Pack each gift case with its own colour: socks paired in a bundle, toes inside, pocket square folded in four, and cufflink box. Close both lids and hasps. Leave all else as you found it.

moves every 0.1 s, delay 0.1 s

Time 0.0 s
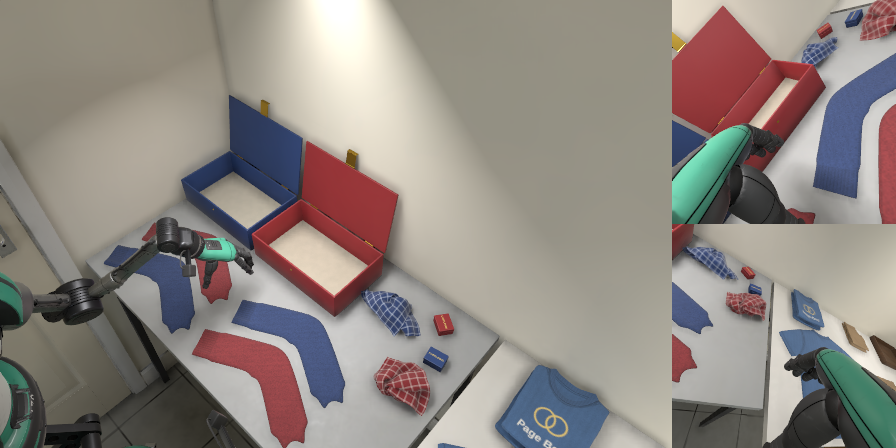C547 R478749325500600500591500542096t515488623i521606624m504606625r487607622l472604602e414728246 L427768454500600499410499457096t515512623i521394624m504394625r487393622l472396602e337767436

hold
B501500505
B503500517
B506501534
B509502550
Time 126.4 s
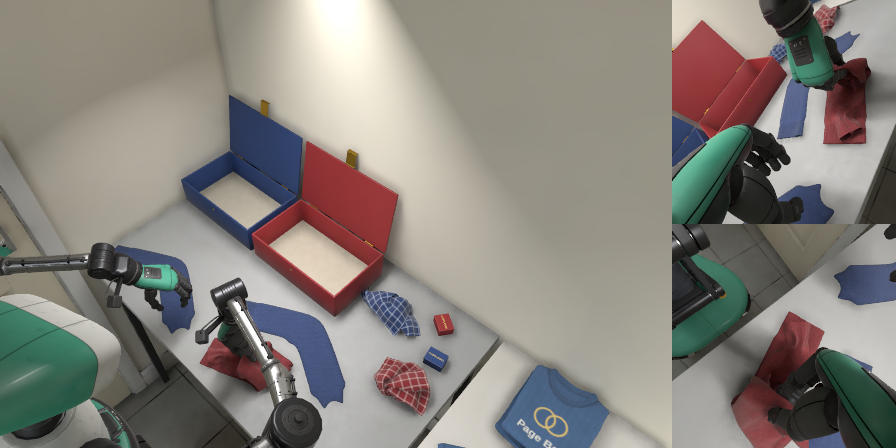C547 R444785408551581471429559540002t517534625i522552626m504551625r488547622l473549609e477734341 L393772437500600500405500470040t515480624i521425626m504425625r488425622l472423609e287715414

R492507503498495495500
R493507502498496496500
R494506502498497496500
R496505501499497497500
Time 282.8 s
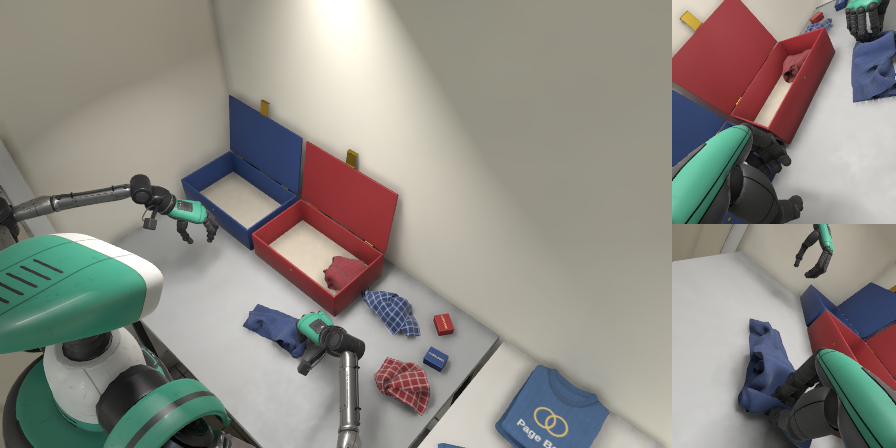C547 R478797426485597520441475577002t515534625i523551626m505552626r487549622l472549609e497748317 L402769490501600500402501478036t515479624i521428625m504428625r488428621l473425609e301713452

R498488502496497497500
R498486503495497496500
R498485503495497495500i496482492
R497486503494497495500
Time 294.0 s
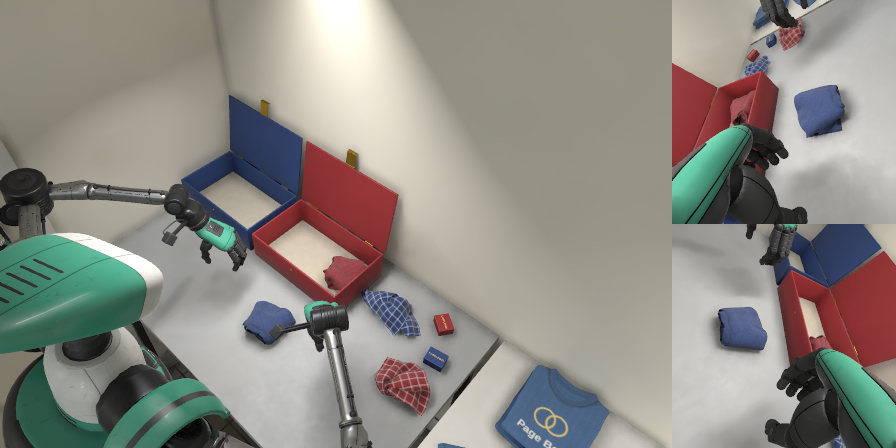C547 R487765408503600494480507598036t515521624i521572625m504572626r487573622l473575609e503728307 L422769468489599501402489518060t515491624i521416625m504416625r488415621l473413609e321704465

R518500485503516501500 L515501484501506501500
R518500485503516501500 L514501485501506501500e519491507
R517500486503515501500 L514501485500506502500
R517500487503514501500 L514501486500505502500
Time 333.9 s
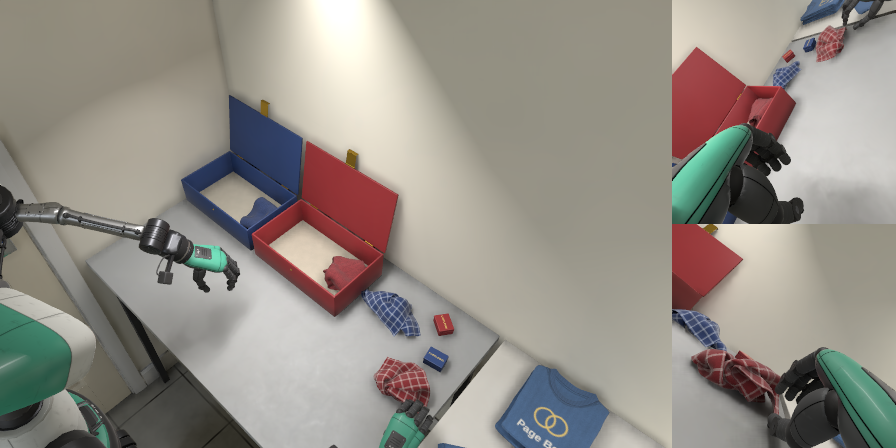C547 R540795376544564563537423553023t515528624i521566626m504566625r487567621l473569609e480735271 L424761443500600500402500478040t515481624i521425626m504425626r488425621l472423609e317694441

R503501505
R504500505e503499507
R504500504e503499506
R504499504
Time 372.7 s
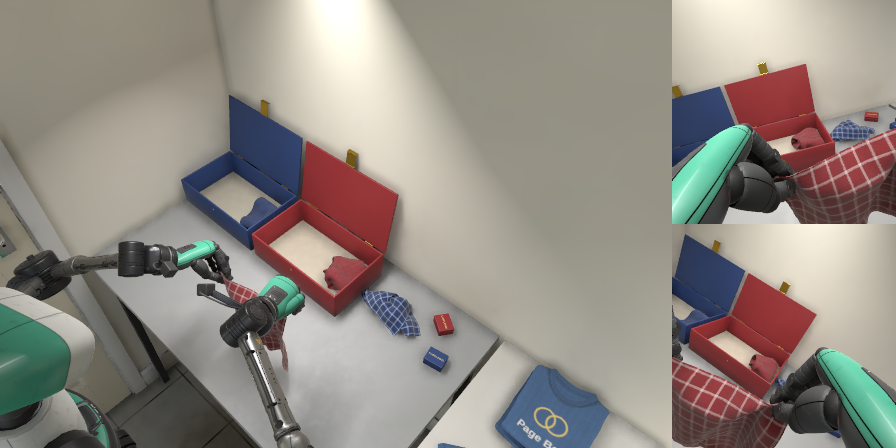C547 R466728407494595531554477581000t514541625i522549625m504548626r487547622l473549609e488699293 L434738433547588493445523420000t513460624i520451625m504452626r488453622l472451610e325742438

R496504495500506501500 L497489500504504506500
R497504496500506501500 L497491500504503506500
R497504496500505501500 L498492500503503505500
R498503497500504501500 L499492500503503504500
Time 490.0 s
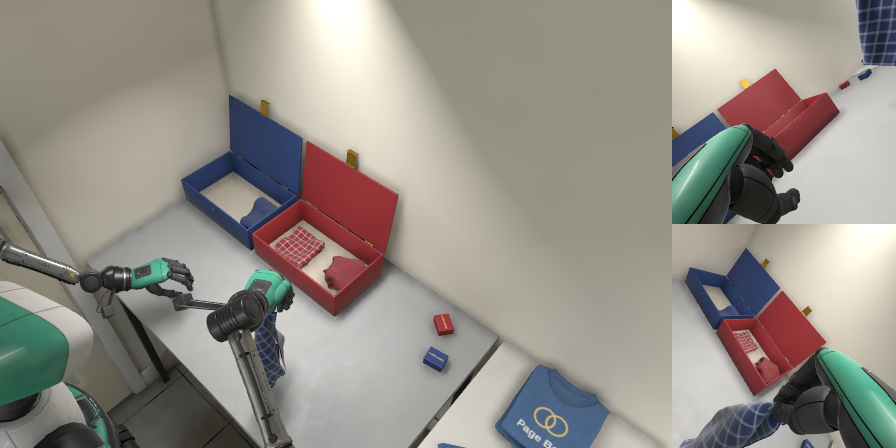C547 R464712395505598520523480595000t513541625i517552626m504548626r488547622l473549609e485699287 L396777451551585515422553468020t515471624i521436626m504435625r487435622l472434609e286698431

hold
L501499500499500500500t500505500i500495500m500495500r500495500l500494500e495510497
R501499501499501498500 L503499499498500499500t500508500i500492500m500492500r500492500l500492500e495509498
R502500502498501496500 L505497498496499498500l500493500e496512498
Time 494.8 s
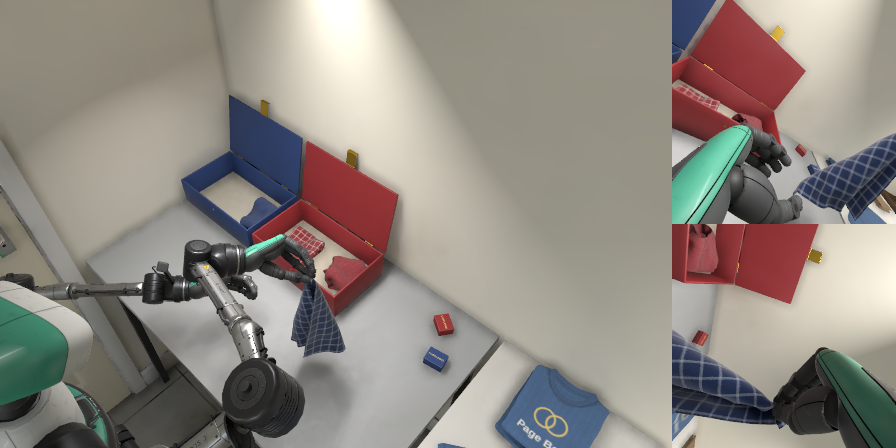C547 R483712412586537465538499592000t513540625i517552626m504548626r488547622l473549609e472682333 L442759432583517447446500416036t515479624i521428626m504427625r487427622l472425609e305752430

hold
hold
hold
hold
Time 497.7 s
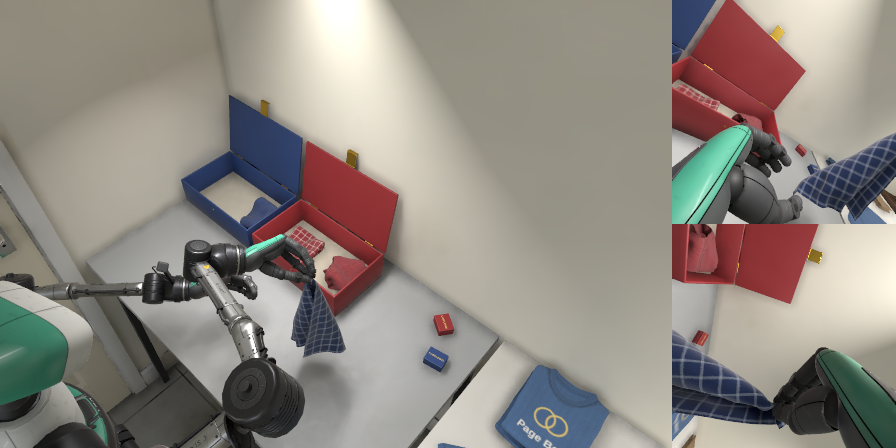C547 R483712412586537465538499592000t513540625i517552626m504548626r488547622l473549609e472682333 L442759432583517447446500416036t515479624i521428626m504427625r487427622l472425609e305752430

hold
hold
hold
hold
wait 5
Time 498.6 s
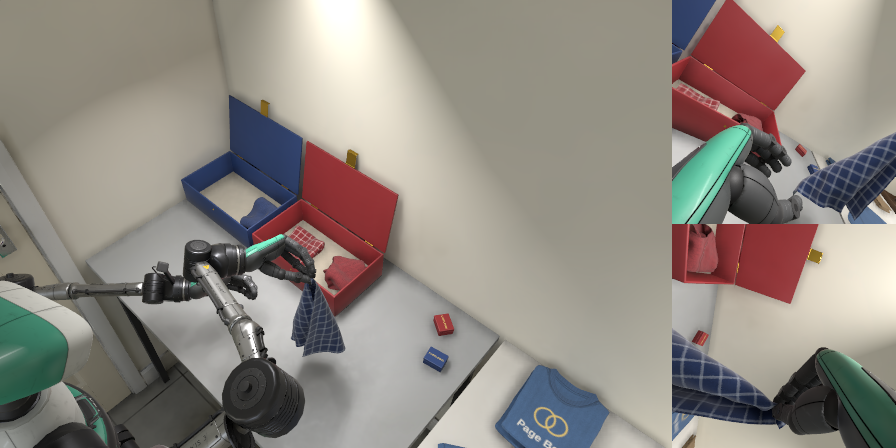C547 R483712412586537465538499592000t513540625i517552626m504548626r488547622l473549609e472682333 L442759432583517447446500416036t515479624i521428626m504427625r487427622l472425609e305752430

hold
hold
hold
hold
hold
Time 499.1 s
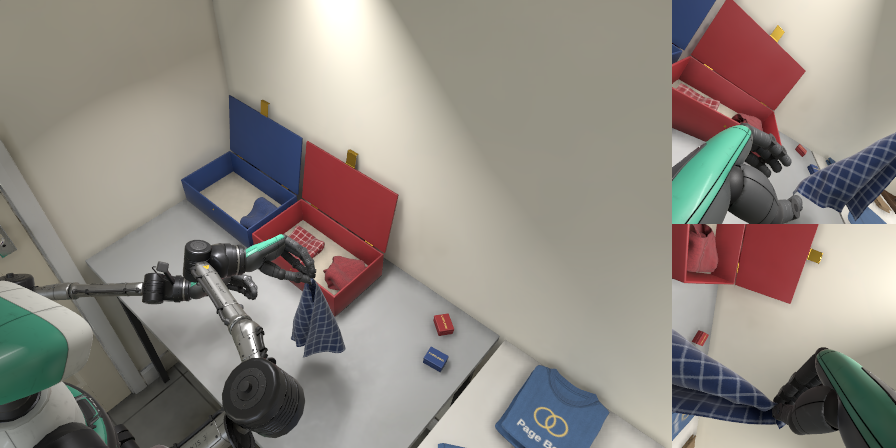C547 R483712412586537465538499592000t513540625i517552626m504548626r488547622l473549609e472682333 L442759432583517447446500416036t515479624i521428626m504427625r487427622l472425609e305752430

hold
hold
hold
hold
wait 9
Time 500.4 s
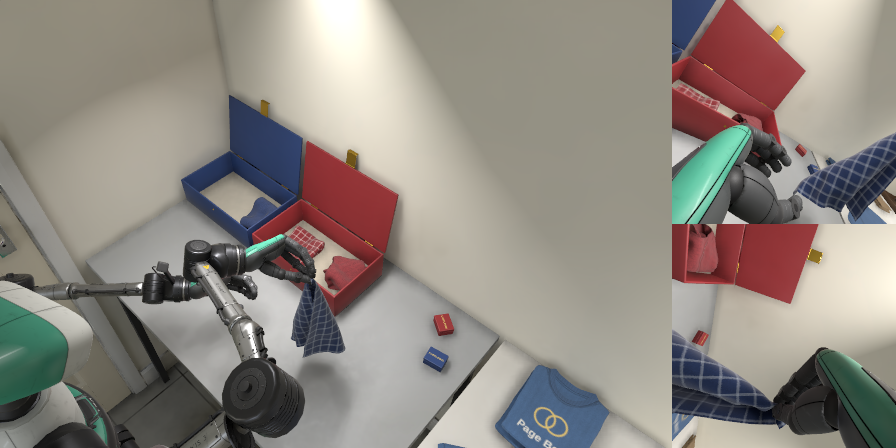C547 R483712412586537465538499592000t513540625i517552626m504548626r488547622l473549609e472682333 L442759432583517447446500416036t515479624i521428626m504427625r487427622l472425609e305752430

hold
hold
hold
hold
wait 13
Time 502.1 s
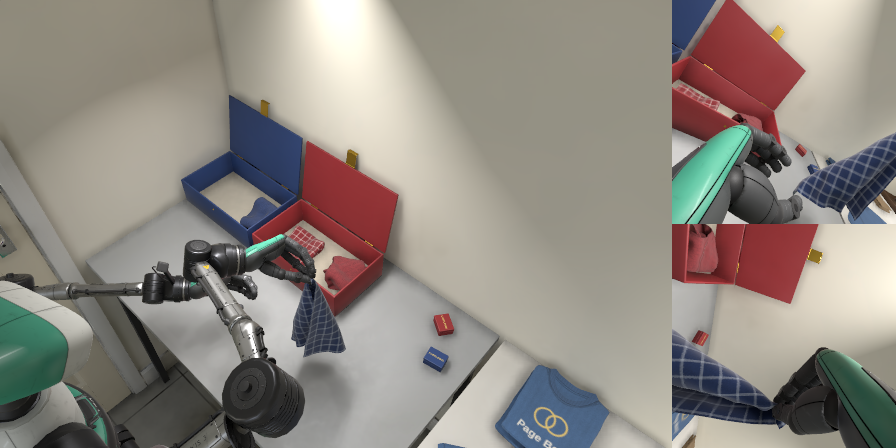C547 R483712412586537465538499592000t513540625i517552626m504548626r488547622l473549609e472682333 L442759432583517447446500416036t515479624i521428626m504427625r487427622l472425609e305752430

hold
hold
hold
hold
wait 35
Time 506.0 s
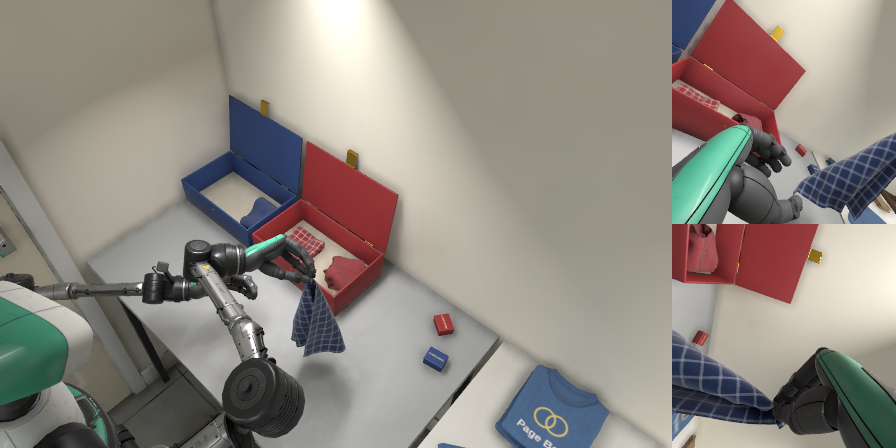C547 R483712412586537465538499592000t513540625i517552626m504548626r488547622l473549609e472682333 L442759432583517447446500416036t515479624i521428626m504427625r487427622l472425609e305752430

hold
hold
hold
hold
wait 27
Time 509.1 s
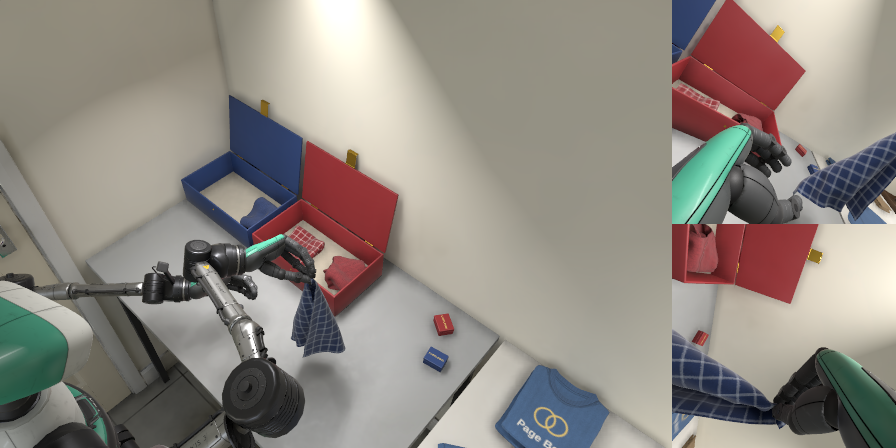C547 R483712412586537465538499592000t513540625i517552626m504548626r488547622l473549609e472682333 L442759432583517447446500416036t515479624i521428626m504427625r487427622l472425609e305752430

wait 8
R499499501500501500500 L500499497500498500500
R499499503500502500500 L500499495500496500500
R498500505500502500500e494497507 L501499492499495501500
R498500506500502500500 L501499492498494501500
R498499508500503500500 L502499491498493500500
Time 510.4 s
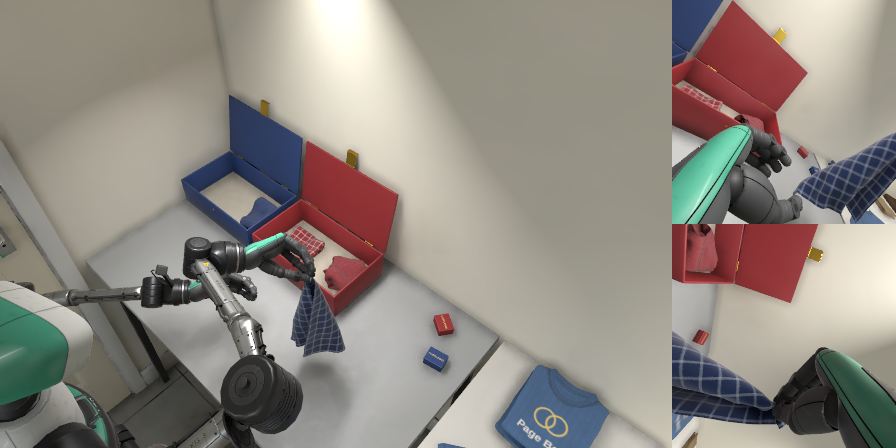C547 R482712414585537463540500592000t513540625i517552626m504548626r488547622l473549609e471681335 L443759430585517450450499414036t515479624i521428626m504427625r487427622l472425609e305757426

R498499508500503500500 L502500491498491500500
R498500509500504500500 L504500490498491500500
R498500509500504500500 L505499490498490501500
R498499510500504500500 L507499489498490501500
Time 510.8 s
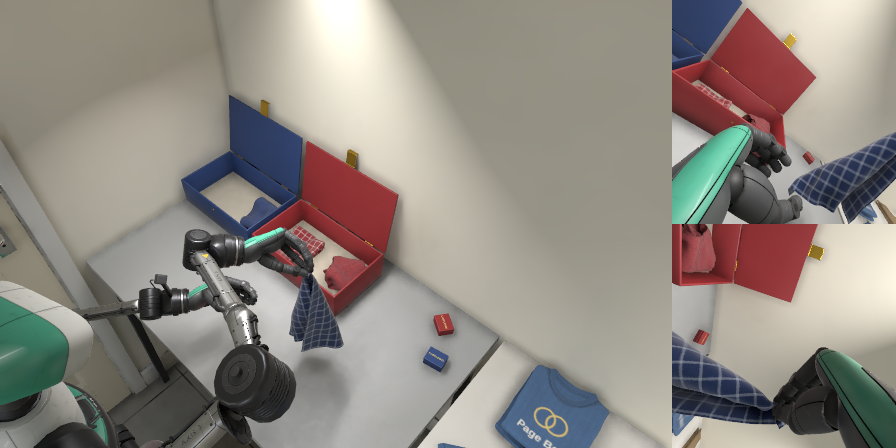C547 R482712417583537459544500590000t513540625i517552626m504548626r488547622l473549609e468681339 L444759427590517459459497409036t515479624i521428626m504427625r487427622l472425609e308768415

R498499510500504499500 L508499489498490501500
R497499511500504499500 L509500489498490501500
R497500511500504500500 L510499489498490500500
R498500511500504500500 L510499489498491500500
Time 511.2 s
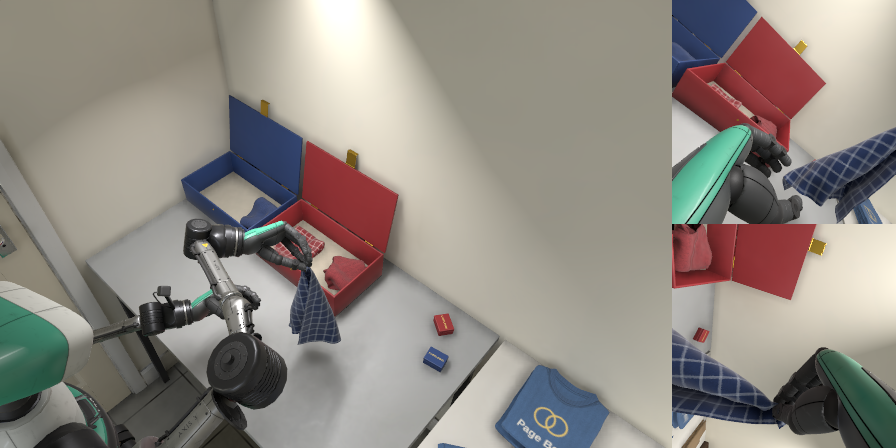C547 R481711421581537454550500587000t513541625i517552626m504548626r488547622l473549609e464682345 L447759423594517472472494404036t515479624i521428626m504427625r487427622l472425609e315777402

R498500510500504500500 L511499489498491501500
R498499510500504500500 L513499490498492501500e524509474
R497499510500504500500 L516499491498492500500e524506483
R498499509501503499500 L517500493498493500500e523503494
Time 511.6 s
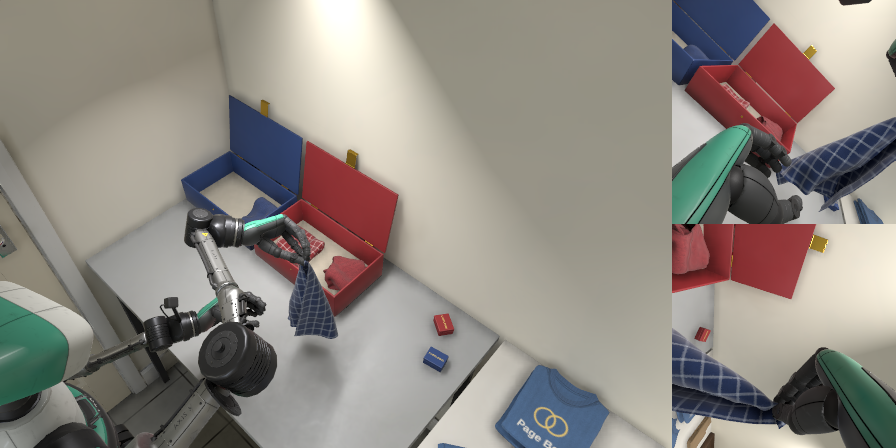C547 R480712425578537449555500584000t513541625i517552626m504548626r488547622l473549609e459684351 L452758419597518483484491402036t515479624i521428626m504427625r487427622l472425609e325783390

R498500509501503499500 L518500495499494500500e522501501
R499500508500503500500 L517500496499495501500e520499506
R498500507500503500500 L516499497499495501500e519497509
R499499505500502500500 L513499498499496500500e516497509
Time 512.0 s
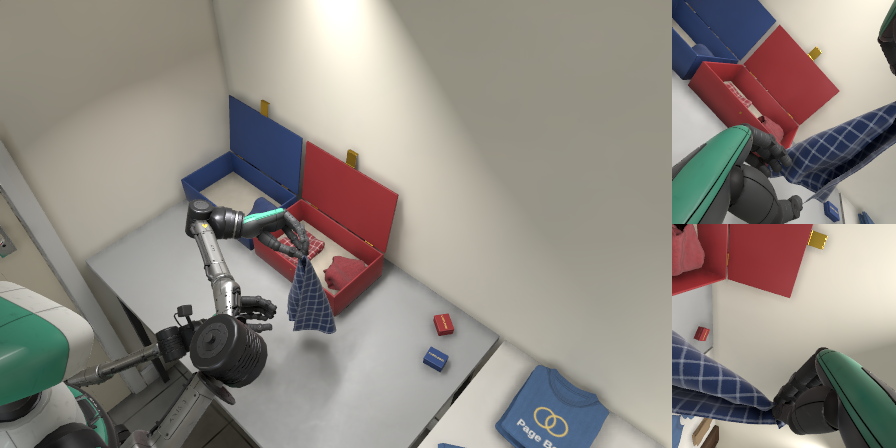C547 R479712428575537446559500581000t513541625i517552626m504548626r488547622l473549609e455685355 L459759417598518491493489401036t515479624i521428626m504427625r487427622l472425609e334783389

R498499504 L511499498499497500500e513498506
R499500503500501500500 L507500498e508499503
hold
R500499500
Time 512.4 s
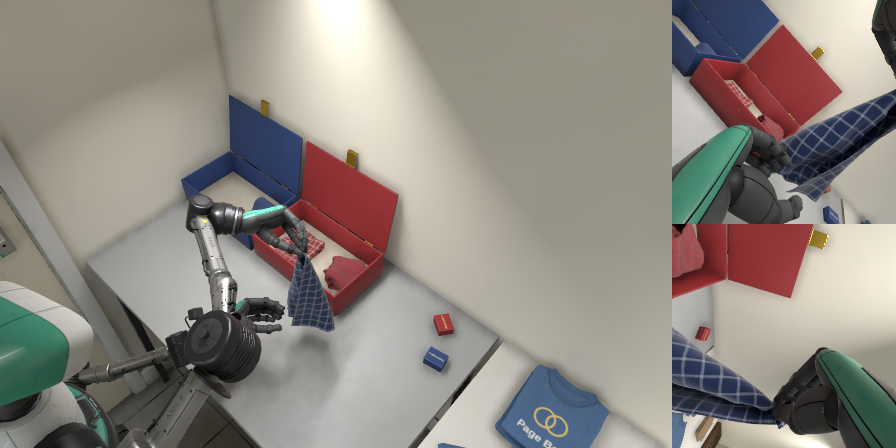C547 R479712430574537444561500579000t513541625i517552626m504548626r488547622l473549609e452686357 L464758416598518495497488401036t515479624i521428626m504427625r487427622l472425609e339783391

hold
hold
hold
hold
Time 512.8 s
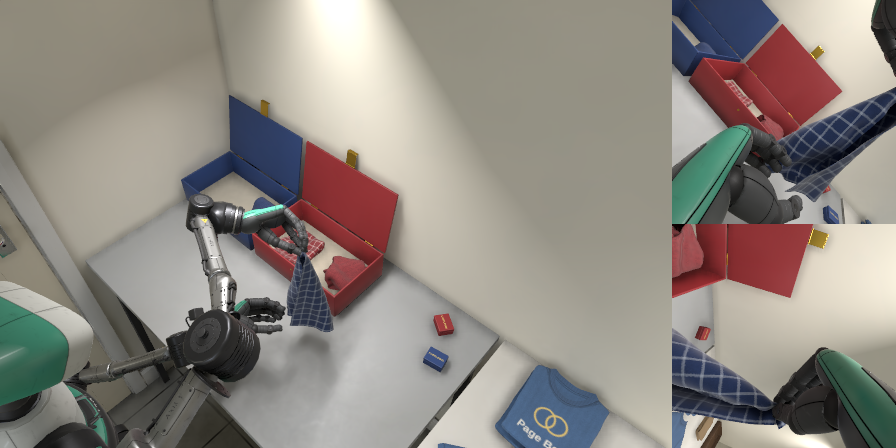C547 R479711430574537444561500579000t513541625i517552626m504548626r488547622l473549609e452686357 L464758416598518495497488401036t515479624i521428626m504427625r487427622l472425609e339782392

hold
hold
hold
hold
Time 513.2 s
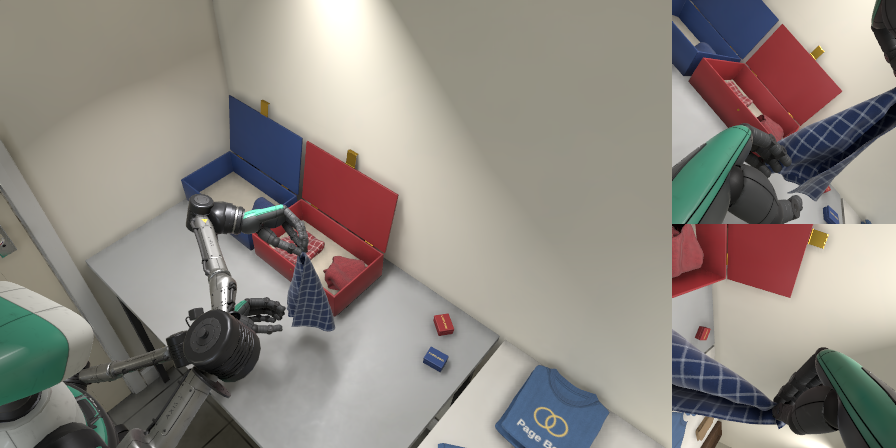C547 R479711430574537444561500579000t513541625i517552626m504548626r488547622l473549609e452686357 L464759416598518495497488401036t515479624i521428626m504427625r487427622l472425609e339782392

hold
hold
hold
hold
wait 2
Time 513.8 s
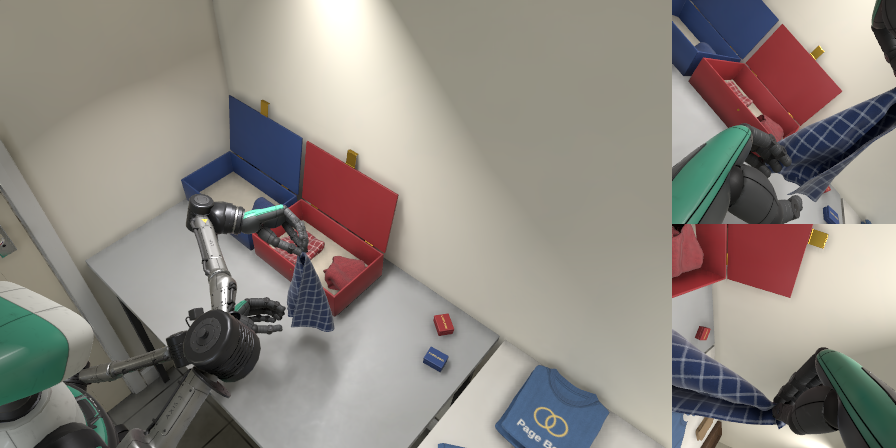C547 R479711430574537444561500579000t513541625i517552626m504548626r488547622l473549609e452686357 L464759416598518495497488401036t515479624i521428626m504427625r487427622l472425609e339782392

hold
hold
hold
hold
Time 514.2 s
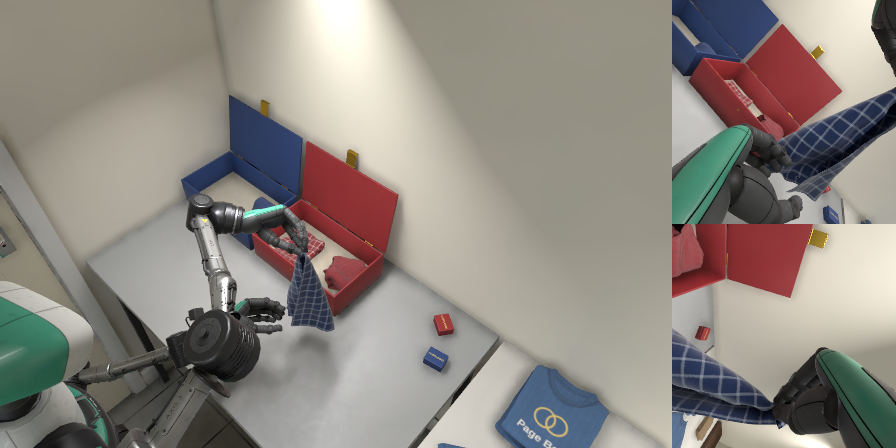C547 R479711430574537444561500579000t513541625i517552626m504548626r488547622l473549609e452686357 L464759416598518495497488401036t515479624i521428626m504427625r487427622l472425609e339782392

hold
hold
hold
hold
hold
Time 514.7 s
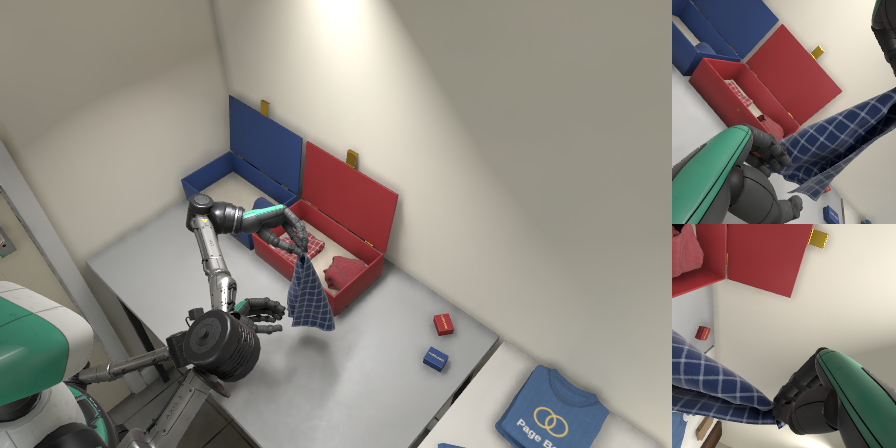C547 R479711430574537444561500579000t513541625i517552626m504548626r488547622l473549609e452686357 L464759416598518495497488401036t515479624i521428626m504427625r487427622l472425609e339782392

hold
hold
hold
hold
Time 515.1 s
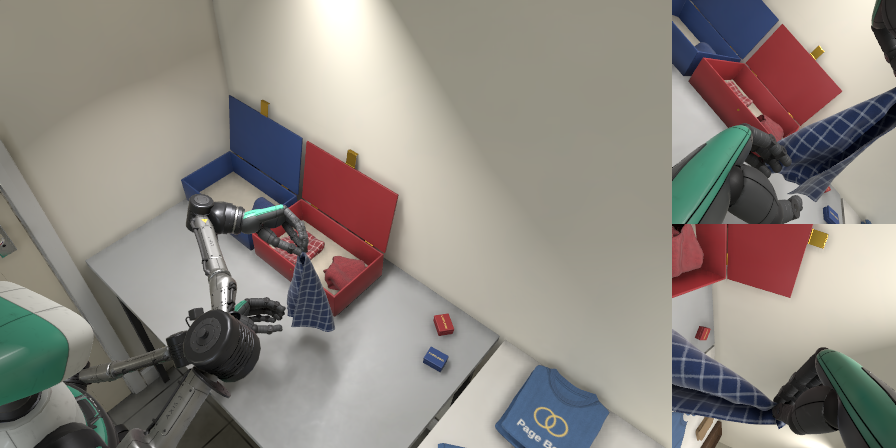C547 R479711430574537444561500579000t513541625i517552626m504548626r488547622l473549609e452686357 L464759416598518495497488401036t515479624i521428626m504427625r487427622l472425609e339782392

hold
hold
hold
hold
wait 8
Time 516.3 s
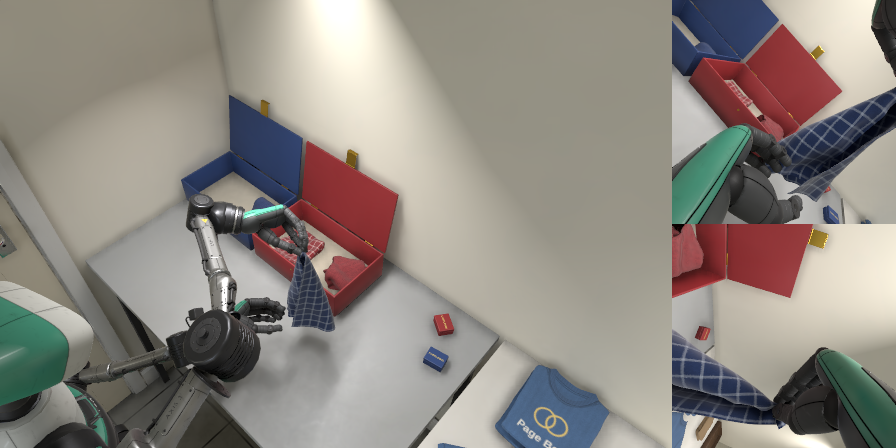C547 R479711430574537444561500579000t513541625i517552626m504548626r488547622l473549609e452686357 L464759416598518495497488401036t515479624i521428626m504427625r487427622l472425609e339782392

hold
hold
hold
hold
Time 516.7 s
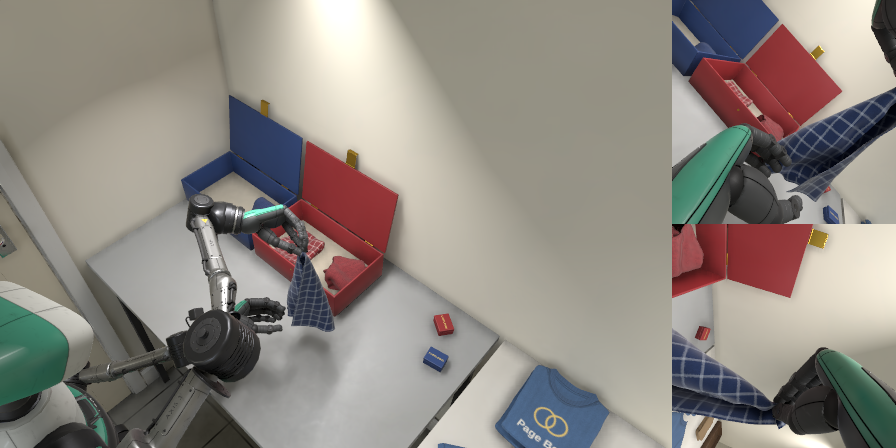C547 R479711430574537444561500579000t513541625i517552626m504548626r488547622l473549609e452686357 L464759416598518495497488401036t515479624i521428626m504427625r487427622l472425609e339782392

hold
hold
hold
hold
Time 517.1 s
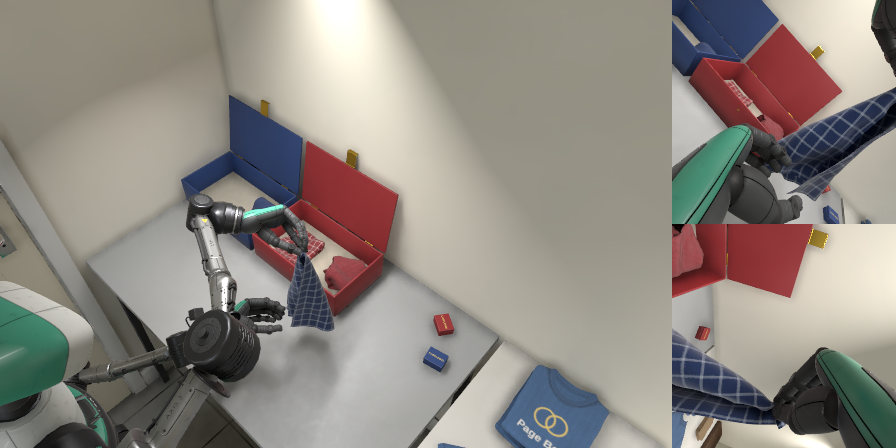C547 R479711430574537444561500579000t513541625i517552626m504548626r488547622l473549609e452686357 L464759416598518495497488401036t515479624i521428626m504427625r487427622l472425609e339782392

hold
L501500499t500495500i500505500m500505500r500505500l500505500e501499503
L503500498i500504499m500501499e503498507
L506501498t500498500i500503500m500502500r500502500l500501500e505497509
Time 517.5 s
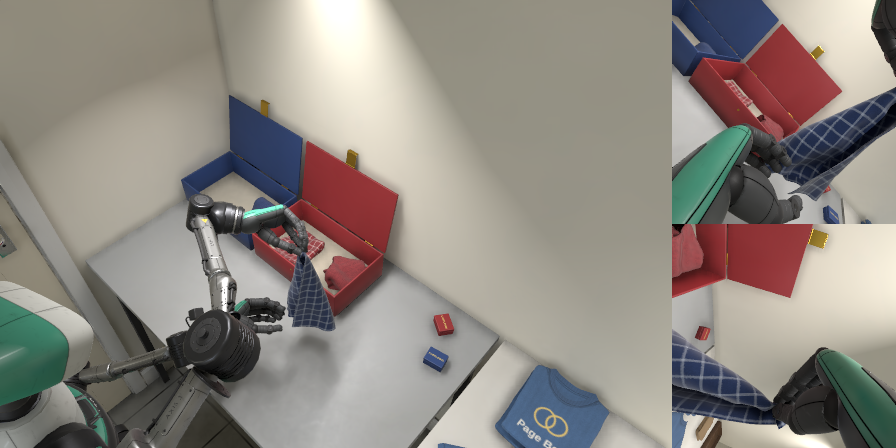C547 R479711430574537444561500579000t513541625i517552626m504548626r488547622l473549609e452686357 L464759416598518495497488401034t515478624i521429626m504428625r487429622l472426609e339782392

L507501497t500498500i500502500m500501500r500501500l500501500e506497509
L508501497t501492498i500505499m500503500e507497508
L509501497t500501500i500501500m500499500e508497508
L510502497t500495499i500503499m500502499e509496508
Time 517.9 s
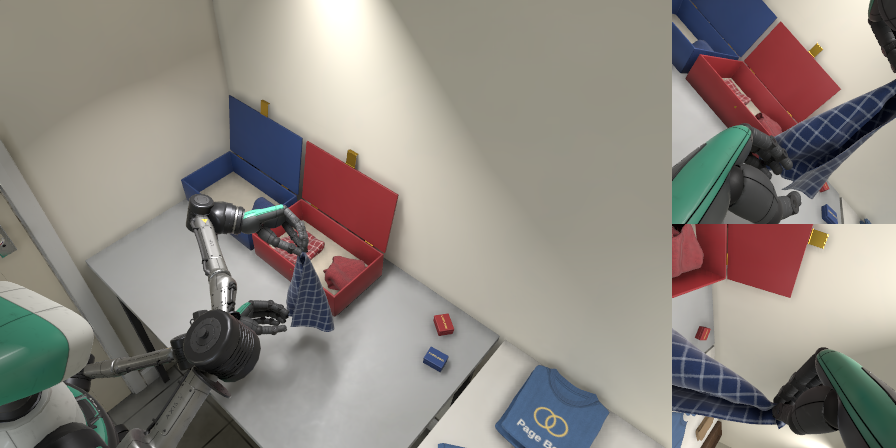C547 R479712430574537444561500579000t513541625i517552626m504548626r488547622l473549609e452686357 L466759415598518495498488401025t515472624i521434625m504431625r487432622l472429609e341781395

L510502497t500503501i500498500m500501500e509496508
L510502498t500502501e509497505
L510502499i500497501e509498501
L509501500
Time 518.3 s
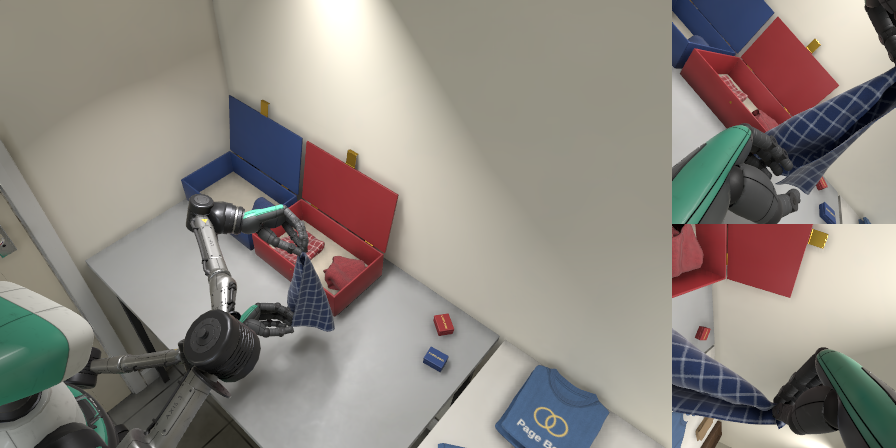C547 R479711430574537444561500579000t513541625i517552626m504548626r488547622l473549609e452686357 L470760414598518495497488401024t515472624i521434625m504432625r487432622l472430609e345780398

L508501500
L507501500
L505501500
L503500500
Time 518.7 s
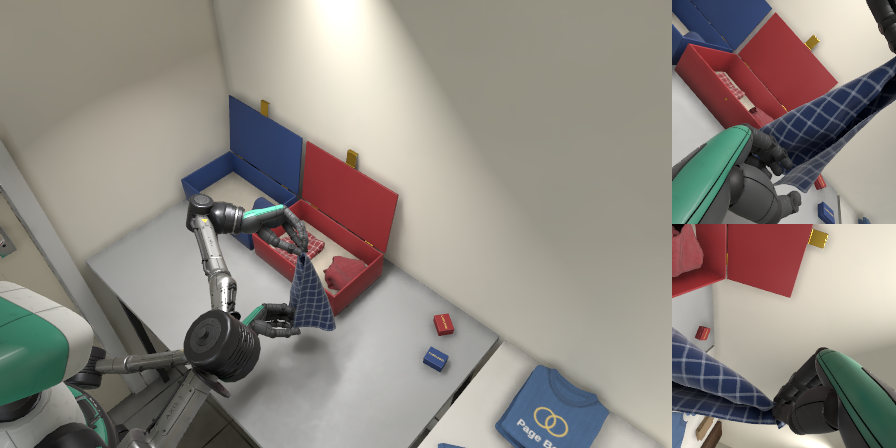C547 R479711430574537444561500579000t513541625i517552626m504548626r488547622l473549609e452686357 L474761414598518495497488401026t515474624i521432626m504432625r487432622l472430609e348779398

hold
hold
hold
hold
